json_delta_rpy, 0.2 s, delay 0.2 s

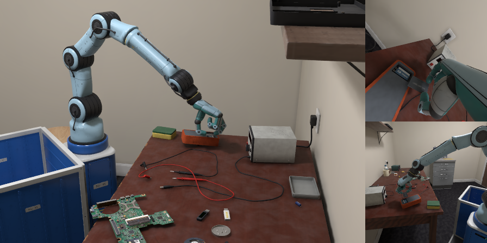R 545 -603 68, -11 -15 -98, 86 -51 -2, 16, tips 20 32 128, 21 79 129, 8 53 76, -12 50 68, -26 49 62. Camera -495 -1906 769, 53 77 -36, 82 -57 0

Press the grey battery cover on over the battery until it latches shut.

{"arm": {"position": {"x": 6.2, "y": 4.7, "z": -2.0}, "rotation": {"roll": 0.7, "pitch": 0.6, "yaw": 0.2}, "grip": 0.01}}
